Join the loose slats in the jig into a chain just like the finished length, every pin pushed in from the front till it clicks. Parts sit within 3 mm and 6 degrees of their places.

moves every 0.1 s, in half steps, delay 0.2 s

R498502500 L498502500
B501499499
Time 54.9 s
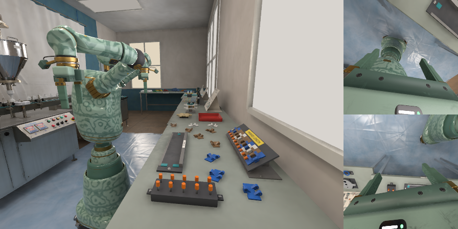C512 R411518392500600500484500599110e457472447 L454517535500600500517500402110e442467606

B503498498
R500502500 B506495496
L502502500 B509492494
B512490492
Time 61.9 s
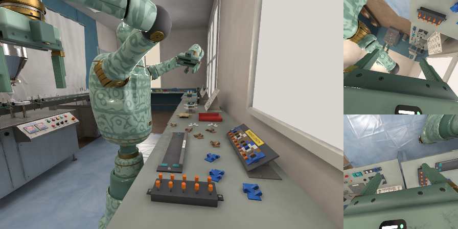C512 R430500334499600500514500599110e489458375 L513482445460538417590533472110e522462562

L659512568483408636500
L661548594482408639500
L650582618479406637500
L629616637479406635500
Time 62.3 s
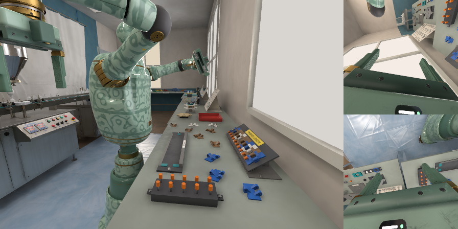C512 R430500334499600500514500599110e489458375 L542477453504508400529595509110e520471577

L597642653478406631500
L562658660481406623500e460532555
L524664664486406614500
L489660660490410605500
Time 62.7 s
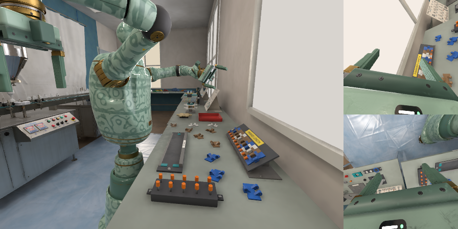C512 R430500334499600500514500599110e489458375 L570499480554524419437575480110e513481591

L456654655497414596500
L432636643502420587500e461522535
L415616629506426578500e463518532
L406596612509434569500e468514525
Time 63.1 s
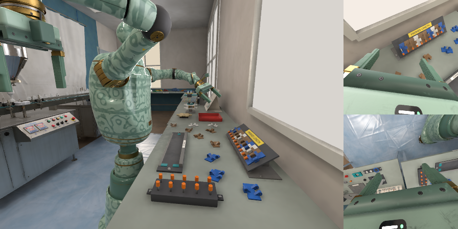C512 R430500334499600500514500599110e489458375 L569532513561566455431515429110e504485601

L402576597512444561500e471508521
L406558582513452555500e473510519
L412542569513460546500
L422532555512468539500
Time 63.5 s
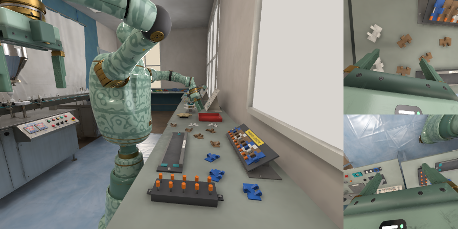C512 R430500334499600500514500599110e489458375 L551553538534592483471493404110e496489608

L434524543511476531500
L448516532510482525500
L465508522507486517500
L480506511504492510500
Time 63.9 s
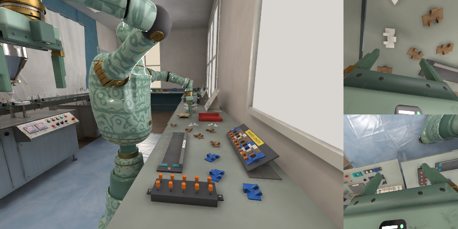C512 R430500334499600500514500599110e489458375 L534560550509600496498496400110e491490611

L491504506
L496502503500500502500
hold
hold
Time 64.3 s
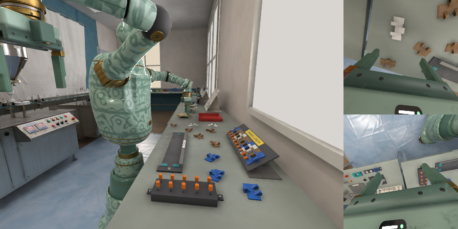C512 R430500334499600500514500599110e489458375 L529561553501600500505500400110e489490612

hold
hold
hold
L500504500
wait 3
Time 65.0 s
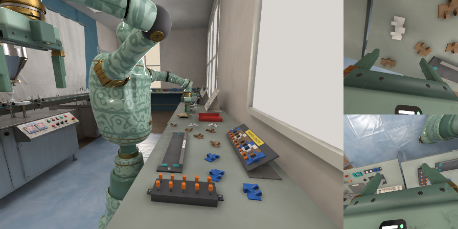C512 R430500334499600500514500599110e489458375 L529561553500600500505500400110e489490612

hold
R498502500500500502500
R494500501501500504500
R492498503501500508500
R488496504502498512500
R486494504501498516500
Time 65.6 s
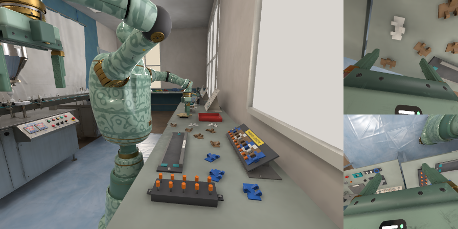C512 R429500334497600500514500599110e489458375 L529561553500600500504500400110e489490612

R485490504501498520500
R481486507502498524500e516536499
R479482507504498528500
R477480508505498532500
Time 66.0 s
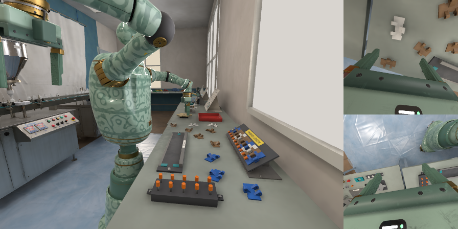C512 R427498335485599501512501599110e492462376 L529561553500600500505500400110e489490612

R477474510504498536500
R480468511504496540500e519554503
R482464511507496543500e516560501
R485458510508498547500e514566502
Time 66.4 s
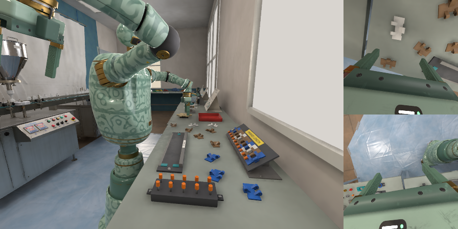C512 R422492337462592503511501599110e495470376 L529561553500600500505500400110e489490612

R490452512508498549500e513570504 L500502498
R496446515508498551500e509576505
R504442515509498555500e505580505
R514440514507498560500e501586508
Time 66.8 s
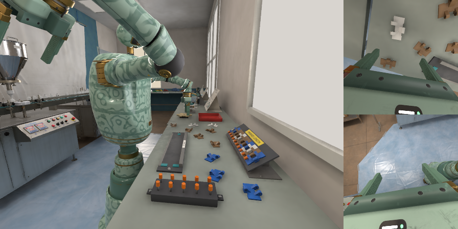C512 R420482340433574507509499600110e498484377 L529561553500600500504500400110e489490612

R525436514508498562500e495590509
R537434516510500565500e487592510
R551438518511502567500e480596511
R568442518511502569500e472598513
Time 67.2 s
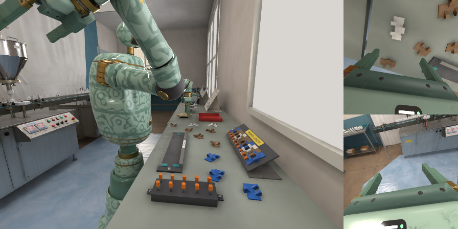C512 R424469343408538509508496600110e499502378 L529561553500600500505500400110e490490612

R582448519509502571500e464598514
R597460521510502573500e454598515
R609472523510504575500e442600517
R621488525508504578500e432596517
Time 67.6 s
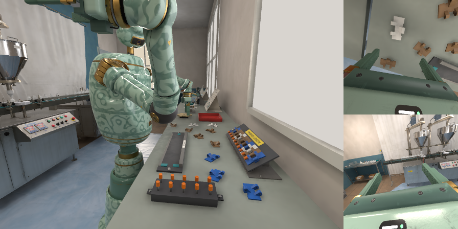C512 R440457347401487511512494599110e493522381 L529561553500600500505500400110e490490611

R630508528509504580500e422590520
R639530531507506580500e412586522
R641554534505506580500e404578521
R640578539503506583500e394570521
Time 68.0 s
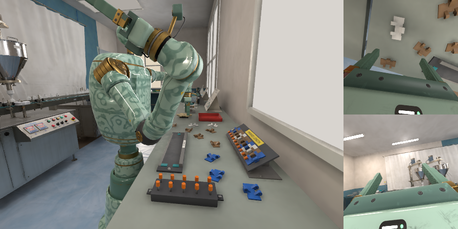C512 R467455352425435511517496598110e480542385 L529561553500600500505500400110e490490611

R635588549496508590500
R636580567479516598500
R641562587462520605500e376504459
R645550594457518600500e402482443
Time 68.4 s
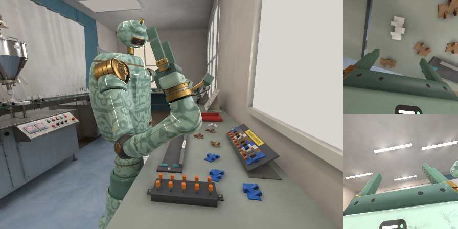C512 R496471362478404514522509597110e458557390 L529561553500600500504500400110e490490611

R641552597465510589500e437474447
R633560600482502576500e470478464
R624564604496498565500e492484477
R610566606503496560500e509488482
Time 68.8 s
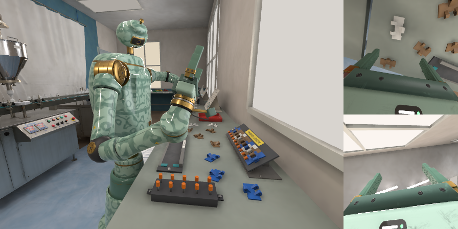C512 R526483381543418537512545588110e438556381 L529561553500600500505500400110e490490611

R600570608505498558500e520488483
R586574606501500555500e525486482
R571584604497502555500e527484481
R557594602491502556500
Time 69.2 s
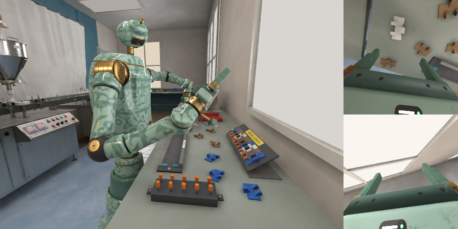C512 R549498403573442536491544590110e439554378 L529561553500600500505500400110e490490611

R548600598480504554500
R548596587465504548500e560466472
R550582571450500540500e576454470
R549568553439494534500e584442466
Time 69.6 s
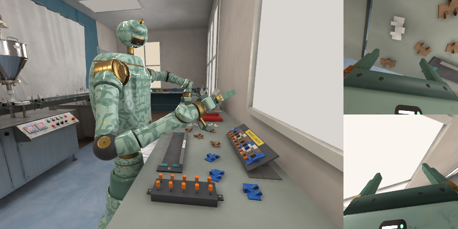C512 R560518424590477537476546586110e446551375 L529561553500600500505500400110e490490611

R542558534432490529500e582432467
R529556520427486526500e574428468
R519558505427480526500e564426470
R507558493429478525500e554426473
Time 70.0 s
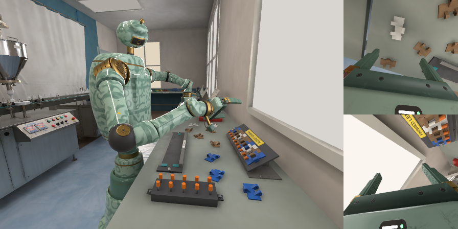C512 R570533434589516542460571558110e461541370 L529561553500600500505500400110e490490611

R497552480431476525500e545426477
R489546467435474526500
R483542458439470526500
R476534451446470527500e523434482
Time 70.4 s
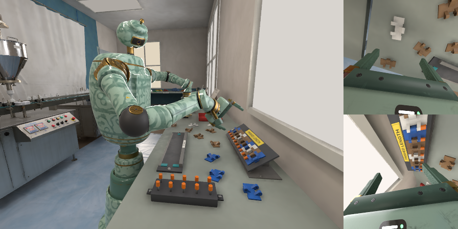C512 R571545431577552538441580510110e473527365 L529561553500600500505500400110e490490611

R471528448449470526500e520434485
R467522445453468526500e514438486
R461520445458468527500e511444490
R456522442462470530500e507450491
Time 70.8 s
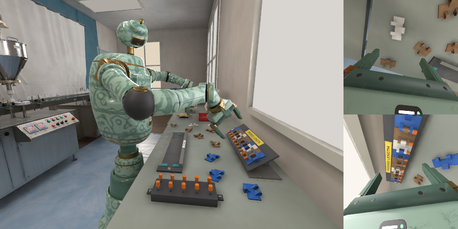C512 R566552420557578527429563467110e478513361 L529561553500600500505500400110e490490611

R453524445467470532500e505454493
R449526447471470531500e501464494
R447524450474472530500e499468494
R450522453480476527500e501468496
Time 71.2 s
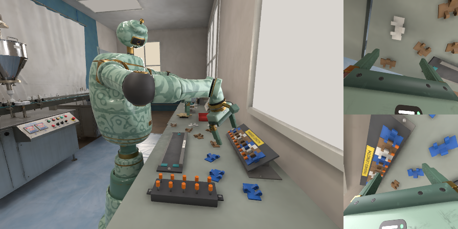C512 R556556408534593515430535438110e479502359 L529561553500600500505500400110e490490611

R457518460484478525500e499474496
R462514464487480522500e500480498
R467510469489484520500e502482500
R472506474490488516500e502484500
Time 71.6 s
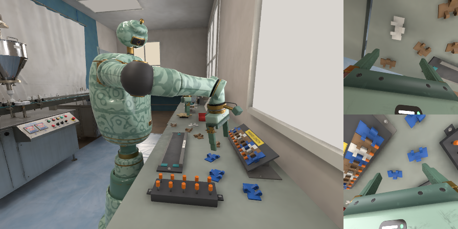C512 R546560399513599505438513422110e479496358 L529561553500600500505500400110e490490611

R476504479494490513500e498488498
R481502485495492509500e498492498
R488502490497494507500e500494500
R493504495
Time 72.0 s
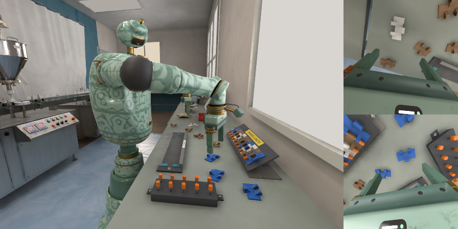C512 R541561394502600501445502417110e478493358 L529561553500600500505500400110e490490611

hold
hold
hold
hold
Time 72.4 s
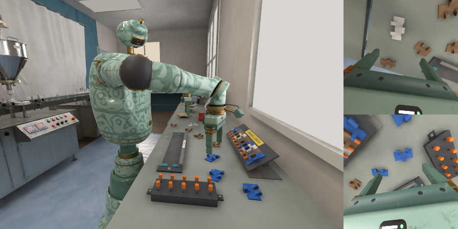C512 R539561393500600500446500416110e478493357 L529561553500600500505500400110e490490611

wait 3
R500530500500500500460 L473524510500500500460
R500560500500500500460 L443548523500500500460
R500586500500500500460 L416570534500500500460
R500594500500500498468 L409578537500500500468
R498584500 L420568531
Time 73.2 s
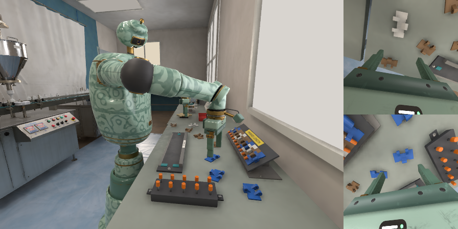C512 R540567393500600500446500416074e479495358 L523566555500600500504500400074e485492614

R500560498 L441548524
R500532498 L468526513
R500512500
hold
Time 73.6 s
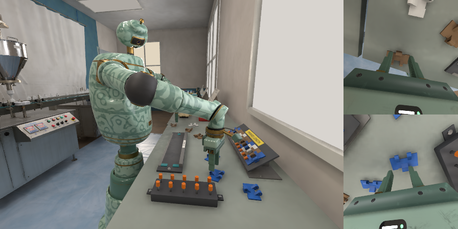C512 R540583392500600500446500416042e480503360 L507579562500600500504500400042e473495618

hold
hold
R491504491502502500500
R483502482502504502500
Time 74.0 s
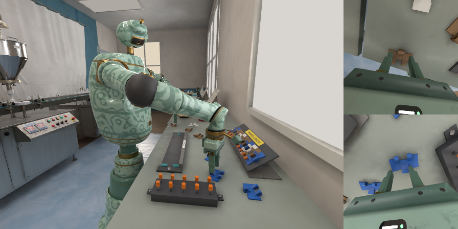C512 R540584392500600499446499416043e480504360 L506580562500600500504500400042e473495618

R485510484
R493518495
R496522499500500500500 L500504500
R496526499500500500469
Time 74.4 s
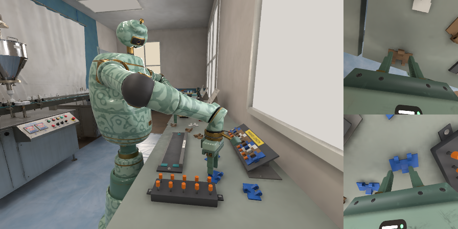C512 R538584390500600500445500416042e478504359 L506580562500600500504500400042e473495618

hold
hold
hold
R496522503
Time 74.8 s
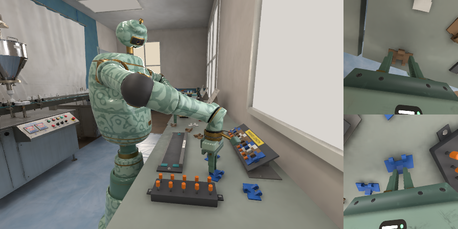C512 R537584390500600499445499417013e478504359 L506580562500600500504500400042e473495618

R494502511502496502500
R490480526502490502500
R483472559500470500500e509484503
R471478596500448498500e522486513
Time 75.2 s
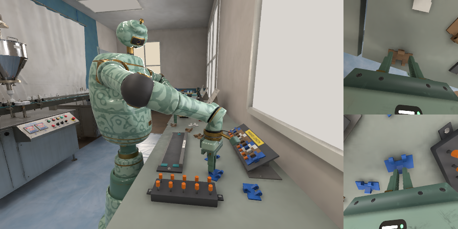C512 R537583391499600500447500415011e478504359 L506580562500600500504500400042e473495618

R465492613500434500500
R466500615500430500500
R466502615500428500500
R466502615500430500500
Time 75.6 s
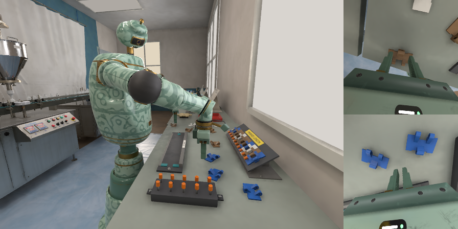C512 R531579411500600500482500402011e482502361 L506580562500600500505500400042e473495618

R466502617500430502500 L498502500
R466502615502430502500
R466502615502430500500
R465502613502430500500
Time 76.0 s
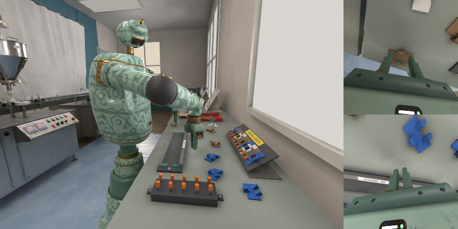C512 R525579435499600499533500406011e492505371 L506580562500600500504500400042e473495618

R465502613500430500500
R466502615500430500500
R466502615502430500500
R465502613502430500500
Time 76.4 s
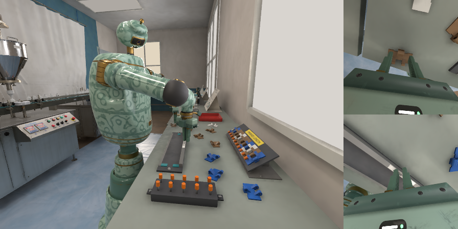C512 R518579459499600499575500434011e503508388 L506580562500600500504500400042e473495618

R465502611502436500500
R466504605500448500500
R475510583502468500500
R484516553502488498500
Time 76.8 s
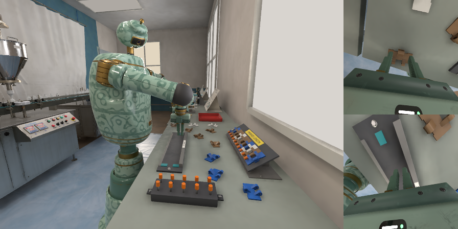C512 R511580482499600500597501477011e509512409 L506580562500600500504500400042e473495618

R492514524
R497506507
hold
hold
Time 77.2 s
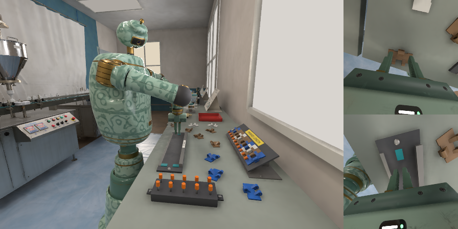C512 R508582492500600500599500487011e510514422 L506580562500600500504500400042e473495618

hold
hold
R502502498
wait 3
R511496478500516500531
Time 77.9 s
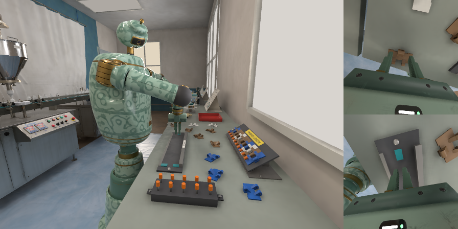C512 R508582492500600500599500487011e510514421 L506580562500600500504500400042e473495618

R525492453500534502500
R538494431500560502500
R546500418500580500500
R549502411500592500500
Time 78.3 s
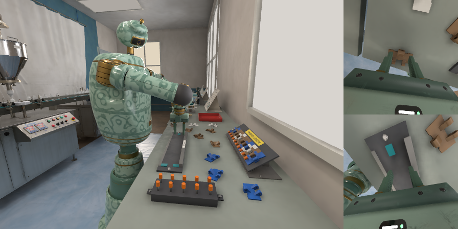C512 R512580486499600500595501470042e510513417 L506580562500600500504500400042e473495618

R549502411500594502500
R549502411500594502500
R550502409498594500500
R549502411498594500500
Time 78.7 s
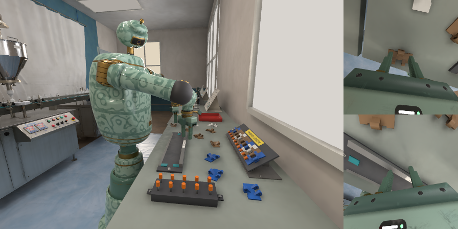C512 R522580467499600501557501418042e508509400 L506580562500600500504500400042e473495618

R548502409500594500500
R549502411500594500500
R551502411500594500500
R549504413500592500500
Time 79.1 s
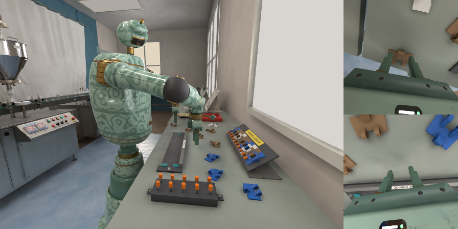C512 R532580448500600501491501400042e503506387 L506580562500600500504500400042e472495618

R546508418500586500500
R534518436500562500500
R523524456498534500500
R511518478498514500500
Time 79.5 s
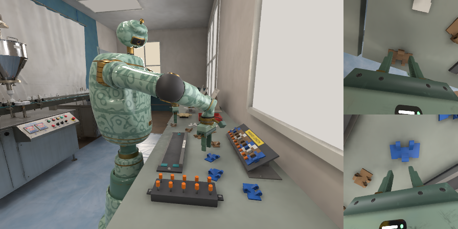C512 R542581431500600501433501426042e498504378 L506580562500600500504500400042e473495618

R503508493
hold
hold
hold
hold
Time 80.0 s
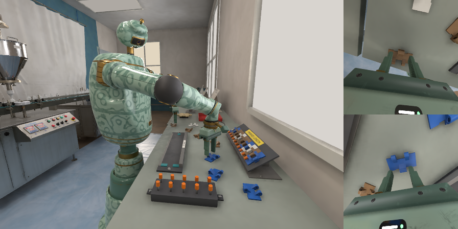C512 R544584427500600500426500433042e497505377 L506580562500600500504500400042e473495618

R498502502
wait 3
R497498492500502500500
R494498489
R494508491
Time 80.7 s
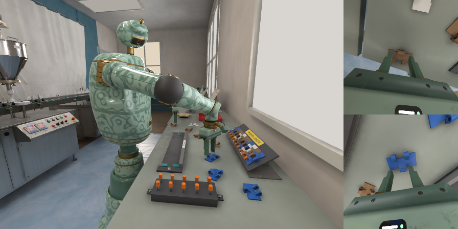C512 R544584427500600500426500433042e498505378 L506580562500600500504500400042e473495618

R495518497
R498518500
R500512502500500500469
R500508500
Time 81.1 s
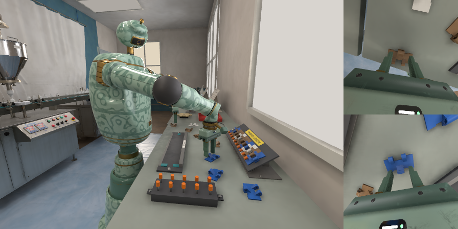C512 R543585425500600500425500433042e496505376 L506580562500600500504500400042e473495618

hold
hold
R498500500
R492478511500492500500
R484456527500478500500
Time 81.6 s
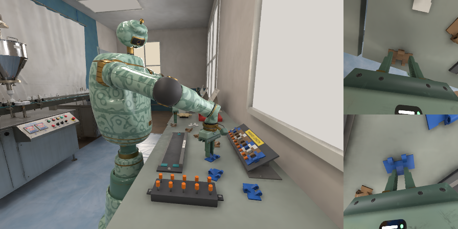C512 R543586425500600500425500433019e497506377 L506580562500600500504500400042e473495618

R470460553500446500500
R458480578500418500500
R451496589500402500500e524504537
R450500591500400500500
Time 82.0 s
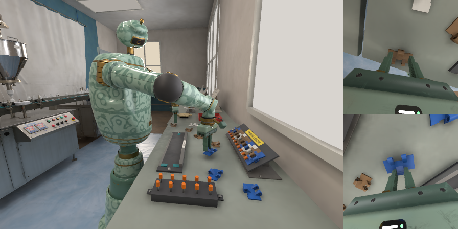C512 R540580431500600500439500420019e498503377 L506580562500600500504500400042e473495618

R448502593500400500500
R448502593500400500500
R448502591500400500500
R448500591502400500500
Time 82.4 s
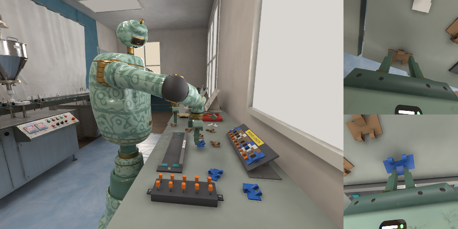C512 R530579450500600500507500400019e503505386 L506580562500600500504500400042e473495618

R448502593502400500500
R450502591500400500500
R450502591500402500500
R451502587502412500500
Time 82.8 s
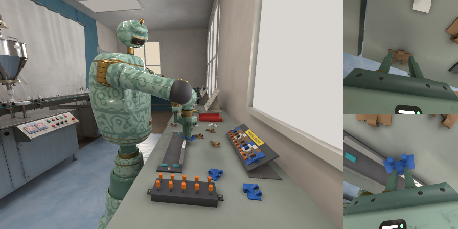C512 R519579470500600500572500430019e508509400 L506580562500600500504500400042e473495618

R459508571502442500500
R468510554500474500500
R482508529
R494504511
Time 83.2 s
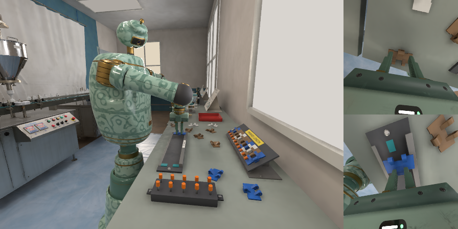C512 R510580487499600500599501484019e510513416 L506580562500600500504500400042e473495618

R500502500502500500500
hold
hold
R506506497 L502502500
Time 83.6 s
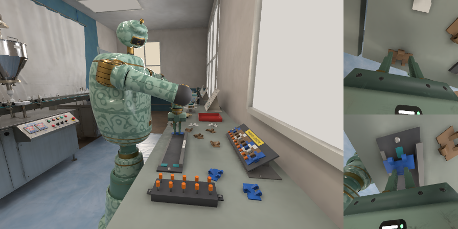C512 R507581491499600500599501487019e510514420 L506580562500600500504500400042e473495618

R509510494502502500500 L504504501
R512510496 L504510499
R508510497 L500518500
R504512499 L498522500
